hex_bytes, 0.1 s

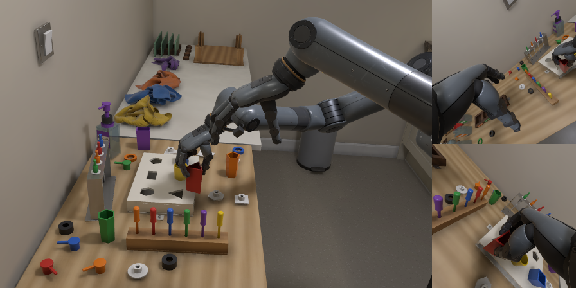R -28 628 1016, 0 100 0, -97 0 -23, 26, tips 17 20 124, 25 66 124, 6 60 126, -14 43 56. L 82 370 742, -1 100 0, 100 1 -8, 96, tips 17 13 122, 29 -106 123, 6 -107 125, -18 -107 121. Base. Camera 764, 3 47 88, 100 -6 0

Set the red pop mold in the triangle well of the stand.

7AB8A381A7FF8048C8E1D800800800800800800800800800800800800800800800800800800000800800800800800800800800800800800800800800800
